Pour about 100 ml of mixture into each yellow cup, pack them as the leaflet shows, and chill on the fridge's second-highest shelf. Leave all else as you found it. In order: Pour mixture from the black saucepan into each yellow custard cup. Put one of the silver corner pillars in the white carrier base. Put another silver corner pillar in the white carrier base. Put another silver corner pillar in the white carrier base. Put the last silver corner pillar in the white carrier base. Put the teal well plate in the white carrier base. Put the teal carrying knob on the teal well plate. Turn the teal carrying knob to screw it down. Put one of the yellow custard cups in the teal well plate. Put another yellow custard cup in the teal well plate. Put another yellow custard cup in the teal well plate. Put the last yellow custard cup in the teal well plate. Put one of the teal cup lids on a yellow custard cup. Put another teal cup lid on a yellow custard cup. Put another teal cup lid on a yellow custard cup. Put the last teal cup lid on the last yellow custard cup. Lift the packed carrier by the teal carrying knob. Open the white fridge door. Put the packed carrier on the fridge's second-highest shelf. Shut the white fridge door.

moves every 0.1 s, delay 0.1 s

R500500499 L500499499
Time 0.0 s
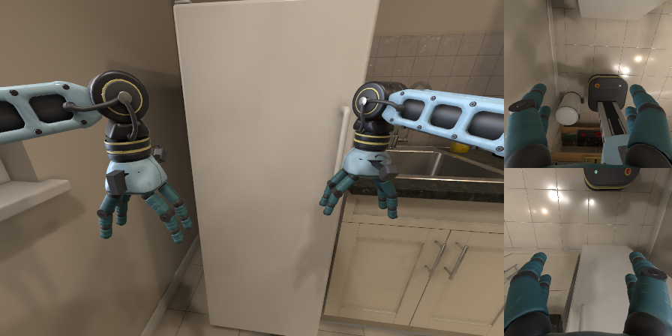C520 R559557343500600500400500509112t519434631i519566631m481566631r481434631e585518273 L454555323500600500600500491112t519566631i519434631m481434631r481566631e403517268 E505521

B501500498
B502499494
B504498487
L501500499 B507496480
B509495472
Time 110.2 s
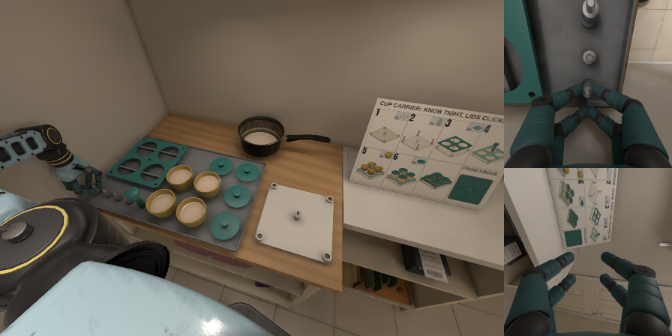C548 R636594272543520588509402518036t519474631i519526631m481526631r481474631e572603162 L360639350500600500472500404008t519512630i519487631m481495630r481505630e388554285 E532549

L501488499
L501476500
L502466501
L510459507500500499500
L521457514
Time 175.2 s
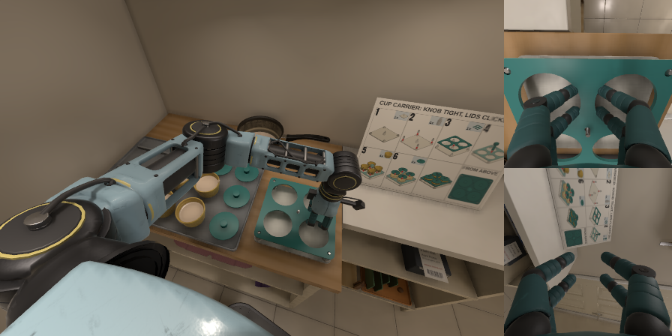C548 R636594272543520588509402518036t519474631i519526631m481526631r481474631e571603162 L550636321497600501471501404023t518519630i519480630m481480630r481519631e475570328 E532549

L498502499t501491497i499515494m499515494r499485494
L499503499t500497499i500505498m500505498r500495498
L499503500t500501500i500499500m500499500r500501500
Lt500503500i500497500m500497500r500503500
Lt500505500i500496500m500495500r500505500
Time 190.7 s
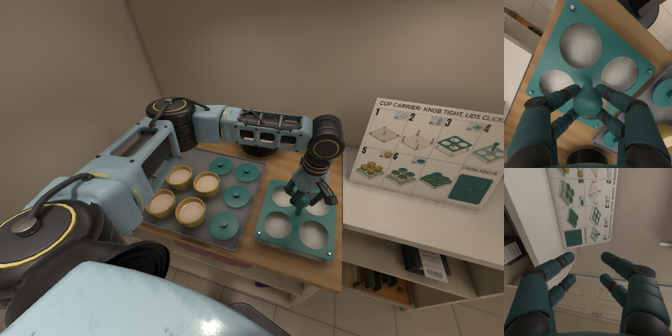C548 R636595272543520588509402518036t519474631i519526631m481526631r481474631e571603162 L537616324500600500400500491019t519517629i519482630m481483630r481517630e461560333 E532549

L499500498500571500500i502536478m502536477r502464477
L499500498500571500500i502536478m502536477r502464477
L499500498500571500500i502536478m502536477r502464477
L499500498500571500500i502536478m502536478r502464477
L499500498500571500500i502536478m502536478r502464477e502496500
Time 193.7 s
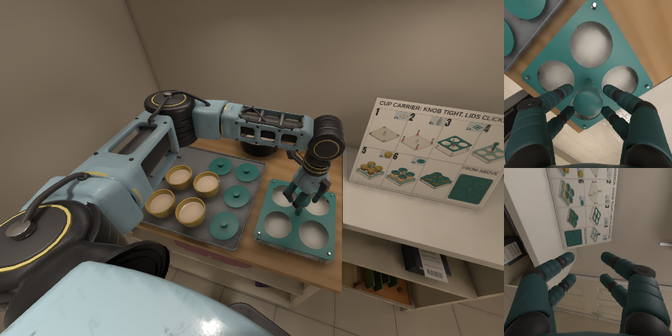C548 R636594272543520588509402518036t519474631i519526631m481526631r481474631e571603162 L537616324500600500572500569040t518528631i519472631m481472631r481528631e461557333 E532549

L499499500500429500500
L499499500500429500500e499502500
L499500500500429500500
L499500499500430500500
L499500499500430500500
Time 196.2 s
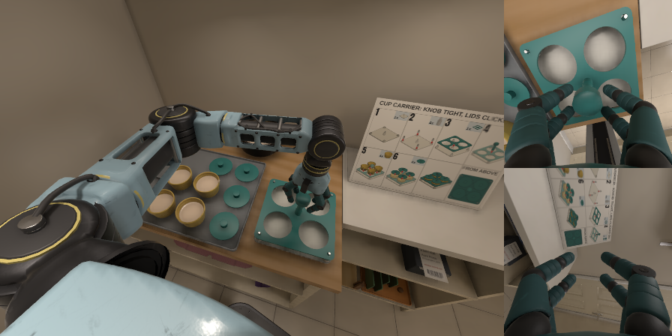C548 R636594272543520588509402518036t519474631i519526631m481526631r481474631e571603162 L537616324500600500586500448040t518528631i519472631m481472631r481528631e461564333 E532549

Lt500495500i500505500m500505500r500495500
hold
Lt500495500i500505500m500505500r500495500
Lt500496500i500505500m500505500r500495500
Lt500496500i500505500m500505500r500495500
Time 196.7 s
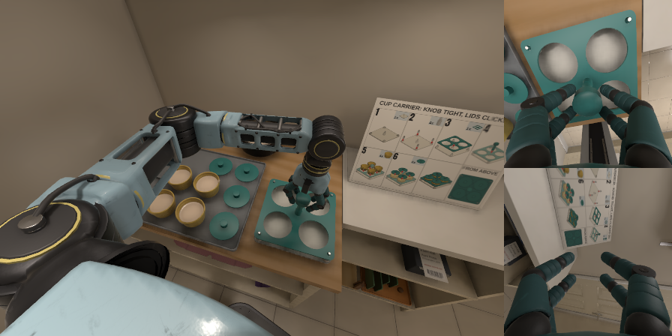C548 R636594272543520588509402518036t519474631i519526631m481526631r481474631e571603162 L537616324500600500586500449031t518523631i519476631m481477631r481524631e461564333 E532549

Lt500496500i500505500m500505500r500495500
Lt500498500i500499500m500501500r500495500
Lt500495498i500509497m500509497r500492497
Lt500484494i500525490m500525489r500476490
Lt500476489i500537480m500537479r500465480
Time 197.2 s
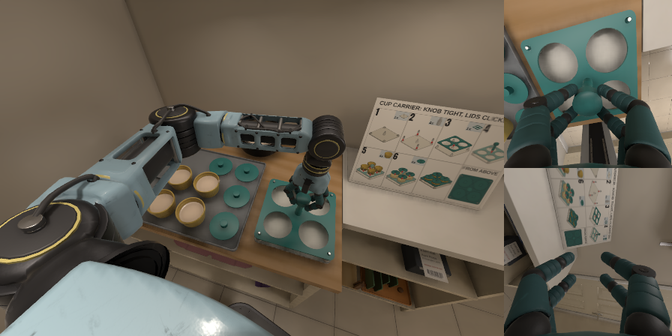C548 R636594272543520588509402518036t519474631i519526631m481526631r481474631e571603162 L537616324500600500586500449024t518520631i519479631m481480631r481519631e461564333 E532549

L498499499500514500500t500482492i500530486m500530485r500472486
L499499499500537500500m500528486
L499499499500557500500
L499499499500567500500t499481492i500531484m500529485r500472485e500494501
L499499499500570499500t499479491i500534481m500533482r500468482
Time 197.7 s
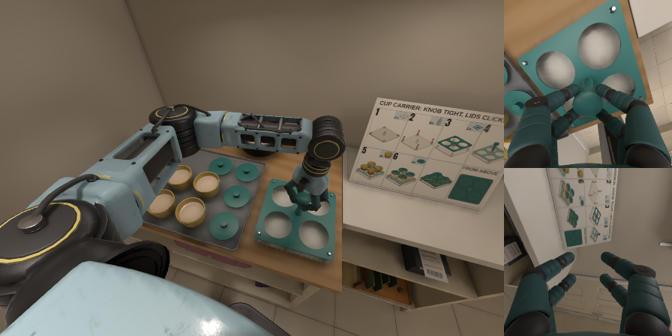C548 R636594272543520588509402518036t519474631i519526631m481526631r481474631e571603162 L537617324499600500557500418021t519518630i519481631m481483630r481517630e461564333 E532549

L499498499500571499500t499477489i500537478m500536479r500465479
L499498499500571500500t499476488i500539476m500537477r500464477
L500498499500571500500e501493501
L500498499499571500500
L500498499499570500500
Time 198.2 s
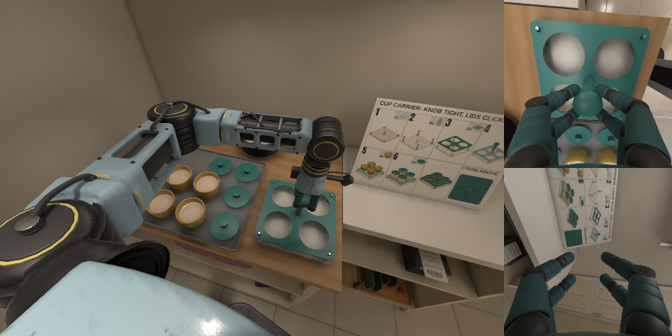C548 R636594272543520588509402518036t519474631i519526631m481526631r481474631e571603162 L537617324500600501457500410020t519517630i519481630m481483630r481516630e461561333 E532549

L499498499500570500500
L499498499500570500500
L499498499500571500500e500493501
L499498499500571500500
L499498499500571500500
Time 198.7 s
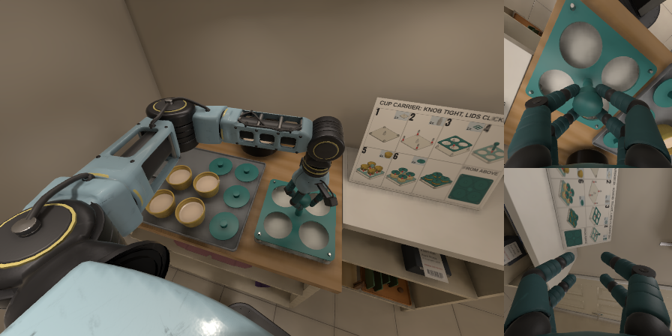C548 R636594272543520588509402518036t519474631i519526631m481526631r481474631e571603162 L537617324500600500402500481020t519517630i519481630m481483630r481516630e461560333 E532549

L499498499500571501500
L499498499500571501500
L498498499500571501500e502496500
L498498499500570500500
L498498499500570500500
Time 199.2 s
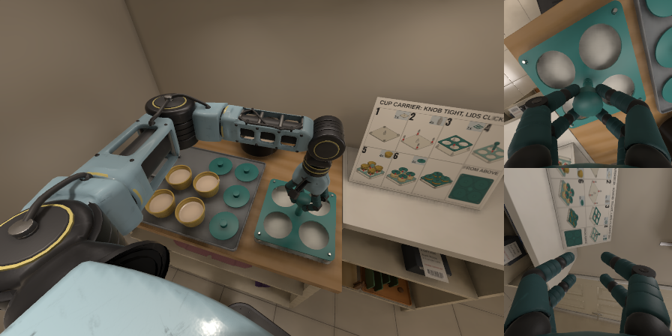C548 R636594272543520588509402518036t519474631i519526631m481526631r481474631e571603162 L537616324500600500434500575020t519518630i519481630m481483630r481516630e461559333 E532549

L499498500500570500500e502496500
L499498500500571500500
L499498500500571500500
L499498499500571500500
L499498499500571500500e502496500
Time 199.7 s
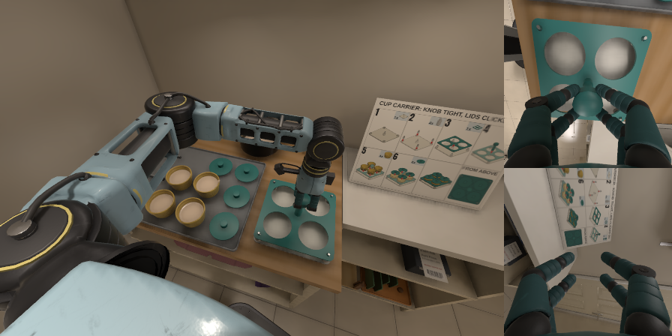C548 R636595272543520588509402518036t519474631i519526631m481526631r481474631e571603162 L537617324500600500542500591020t519517630i519481630m481483630r481516630e461558333 E532549

L499498499500570500500
L499498500500556500500
L499498500500534500500
hold
hold
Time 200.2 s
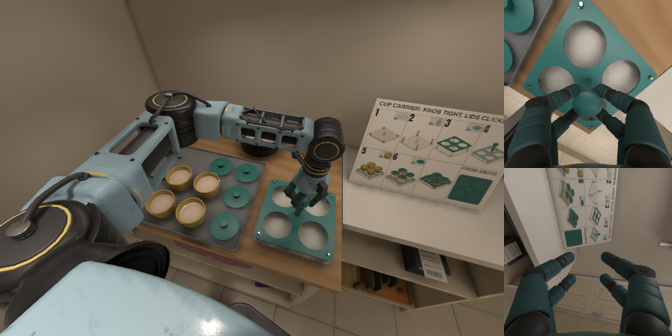C548 R636595272543520588509402518036t519474631i519526631m481526631r481474631e571603162 L537617324499600500594501535020t519517630i519481630m481483630r481516630e462557333 E532549

hold
hold
hold
L498497499
L498496499i501539475m501537477r501464477
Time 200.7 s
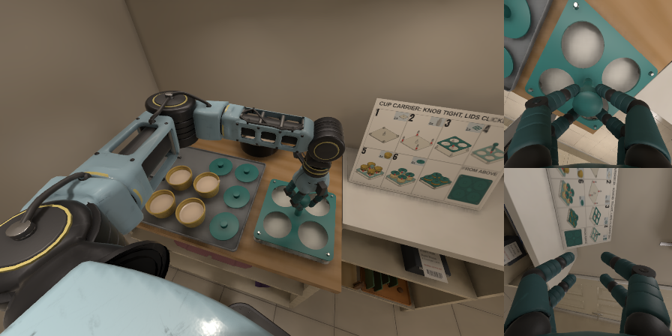C548 R636595272543520588509402518036t519474631i519526631m481526631r481474631e571603162 L537617324499600500595501532020t519517630i519481630m481483630r481516630e461557333 E532549

Li501539475m501536477r501464477
L499496499i501539475m501536477r501464477
L499496499i501538475m501536477r501464477
Li501539475m501536477r501464477
Li501538476m501536477r501464477
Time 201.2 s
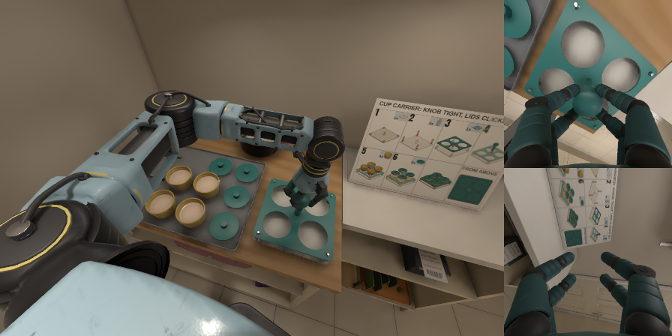C548 R636595272543520588509402518036t519474631i519526631m481526631r481474631e571603162 L537617324499600500595501532020t519518630i519481630m481483630r481516630e461557333 E532549

Li501538476m501536477r501464477
Li501538476m502536477r502464477
Lt499482492i501531484m501529485r501471485
Lt500494498i501511496m501511496r501490496
Lt500501500i500499500m500499500r500501500
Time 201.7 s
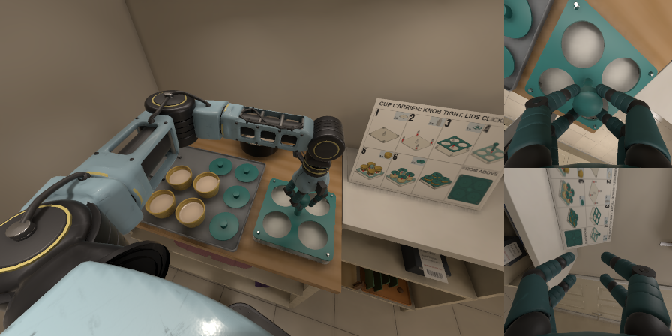C548 R636595272543520588509402518036t519474631i519526631m481526631r481474631e571603162 L537617324499600500595501532020t519518630i519481630m481483630r481516630e461557333 E532549

Lt500503500i500497500m500497500r500503500
Lt500504500i500496500m500495500r500504500
Lt499508501i500493500m500491500r500510500
Lt499509501i500493500m500490500r500510500
Lt499505501i500495500m500494500r500507500
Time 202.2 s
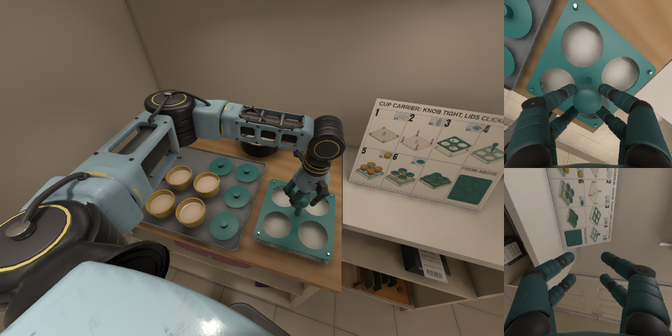C548 R636595272543520588509402518036t519474631i519526631m481526631r481474631e571603162 L537616324499600500595501532034t519525630i519475631m481476631r481524631e461557334 E532549

Li500498500m500498500
hold
L499500500500496499500
L499500500501477499500
L499500500501455500500e501500500
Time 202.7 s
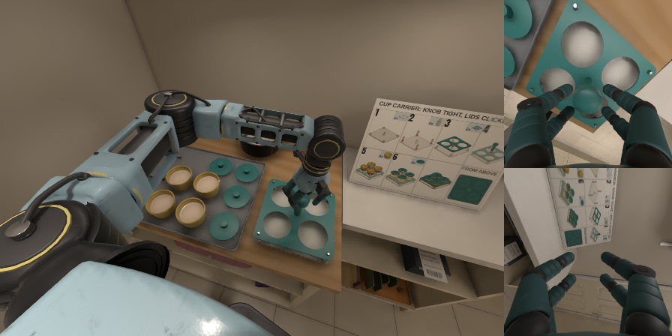C548 R636595272543520588509402518036t519474631i519526631m481526631r481474631e571603162 L537616324500600500594500534041t519528631i519471631m481472631r481529631e461557333 E532549

L499499499500438500500
L499499499500431500500
L499499499500429500500e500500500
L499500500500429500500
L499500500500430500500
